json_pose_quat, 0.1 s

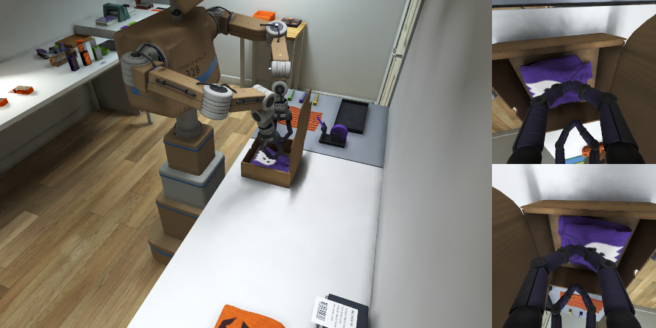R 449 -61 105, 19 18 -97, -98 2 -19, 0, tips 0 -4 145, 0 6 146. L 447 65 104, 18 -18 -97, 98 1 18, 0, tips 0 3 145, 0 -7 146. Base. Camera 734 -1075 947, -29 71 -64, 93 38 0
{"right": {"position": [0.449, -0.061, 0.105], "rotation": [0.129, -0.700, 0.702, -0.003], "gripper": 0.000, "thumb": [0.000, -0.004, 0.145], "index": [0.000, 0.006, 0.146]}, "left": {"position": [0.447, 0.065, 0.104], "rotation": [0.129, 0.702, 0.700, 0.002], "gripper": 0.000, "thumb": [0.000, 0.003, 0.145], "index": [0.000, -0.007, 0.146]}, "base": [0.000, 0.000, 0.000]}

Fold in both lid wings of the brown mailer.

{"right": {"position": [0.436, -0.068, 0.139], "rotation": [0.143, -0.699, 0.701, -0.004], "thumb": [0.000, 0.012, 0.136], "index": [0.000, -0.019, 0.131]}, "left": {"position": [0.436, 0.071, 0.140], "rotation": [0.144, 0.701, 0.698, 0.005], "thumb": [0.000, 0.004, 0.144], "index": [0.000, -0.004, 0.145]}}
